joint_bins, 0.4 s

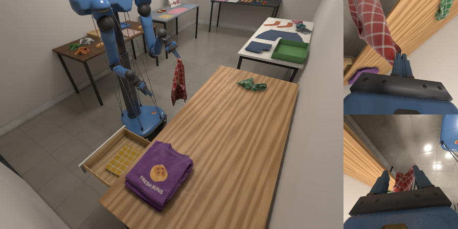R joints 21 -15 122 27 -91 -97, 411 -233 937, 39 33 -86, -92 22 -33, 65. L joints -27 11 133 -18 -103 -40, 520 72 1155, 69 0 -73, 60 57 57, 3. Torso joints 767. Base. Camera 1247 -1082 1798, -42 59 -68, 83 55 -4

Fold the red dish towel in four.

126 124 126 132 137 142 177 127 128 129 125 128 184 1 128 128 128 128
